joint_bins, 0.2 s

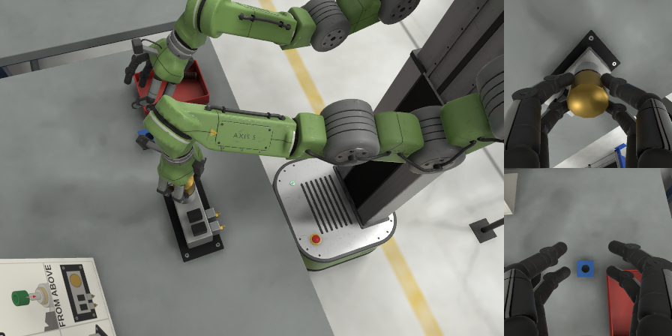R joints -4 -15 79 56 27 -96 121, 650 -168 197, 64 1 -77, 2 -100 1, 50, tips 18 -33 146, 18 33 147, -18 33 146, -18 -32 146. L joints -17 27 60 16 46 -129 108, 612 40 132, 0 0 -100, -71 -70 0, 31, tips 19 22 148, 18 -24 147, -18 -24 147, -18 24 147. Torso joints 736. Base. Camera 652 389 966, -21 -37 -91, -94 33 9

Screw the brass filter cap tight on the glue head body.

128 128 128 128 128 128 128 101 128 128 128 128 128 128 128 128 128 128 128 128 128 128 126 132 130 125 106 29 128 121 123 128 142 121 128 140 122 128 116 122 128 128 128 128
